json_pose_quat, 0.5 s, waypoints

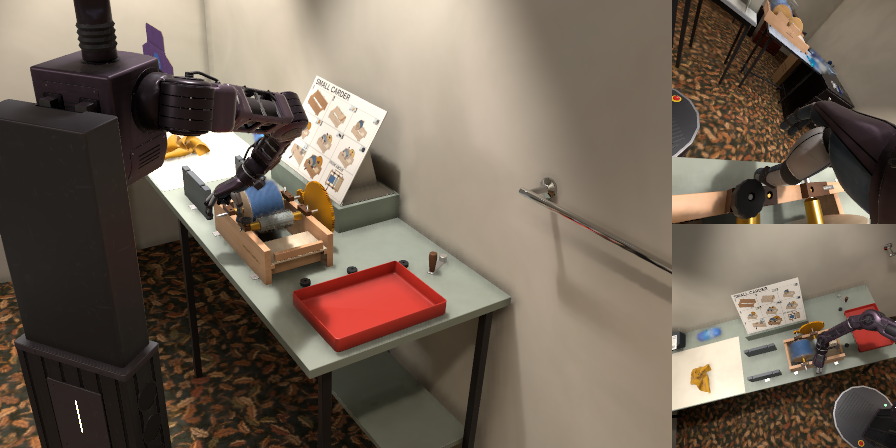R 458 13 136, -3 8 -100, -37 92 9, 60, tips 20 6 105, 20 79 105, 5 79 105, -8 33 55, -18 33 50. Base. Camera -933 -845 963, 82 32 -47, 37 -93 1
{"arm": {"position": [0.458, 0.013, 0.136], "rotation": [0.009, 0.191, -0.981, -0.044], "gripper": 0.060, "thumb": [0.020, 0.006, 0.105], "index": [0.020, 0.079, 0.105], "middle": [0.005, 0.079, 0.105], "ring": [-0.008, 0.033, 0.055], "little": [-0.018, 0.033, 0.050]}, "base": [0.000, 0.000, 0.000]}

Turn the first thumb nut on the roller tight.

{"arm": {"position": [0.453, -0.016, 0.135], "rotation": [0.010, 0.190, -0.981, -0.042], "gripper": 0.069, "thumb": [0.012, -0.004, 0.104], "little": [-0.017, 0.033, 0.050]}}
